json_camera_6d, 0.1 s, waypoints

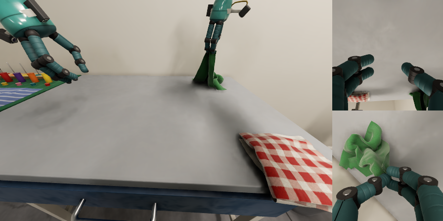R 183 -246 447, 1 73 68, -58 56 -59, 0, tips 0 -4 141, 12 6 144, -12 4 144. L -244 -105 298, 38 71 59, 1 -64 77, 43, tips 0 31 145, 12 -29 146, -12 -30 147. Base. Head -14 34. Camera 983, 0 -83 -56
{"right": {"position": [0.183, -0.246, 0.447], "rotation": [0.814, 0.393, -0.427, -0.580, 0.560, -0.591], "gripper": 0.000, "thumb": [0.000, -0.004, 0.141], "index": [0.012, 0.006, 0.144], "middle": [-0.012, 0.004, 0.144]}, "left": {"position": [-0.244, -0.105, 0.298], "rotation": [-0.923, 0.291, 0.252, 0.007, -0.641, 0.768], "gripper": 0.043, "thumb": [0.000, 0.031, 0.145], "index": [0.012, -0.029, 0.146], "middle": [-0.012, -0.030, 0.147]}, "base": [0.000, 0.000, 0.000], "head": [-0.249, 0.599]}

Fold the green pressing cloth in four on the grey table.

{"right": {"position": [0.141, -0.252, 0.455], "rotation": [0.850, 0.362, -0.383, -0.528, 0.580, -0.621], "gripper": 0.000, "thumb": [0.000, 0.013, 0.131], "index": [0.012, -0.010, 0.136], "middle": [-0.012, -0.010, 0.137]}, "left": {"position": [-0.273, -0.097, 0.286], "rotation": [-0.924, 0.303, 0.235, -0.012, -0.634, 0.773], "gripper": 0.043, "thumb": [0.000, 0.031, 0.145], "index": [0.012, -0.029, 0.146], "middle": [-0.012, -0.030, 0.147]}, "base": [-0.003, 0.000, -0.054], "head": [-0.232, 0.596]}
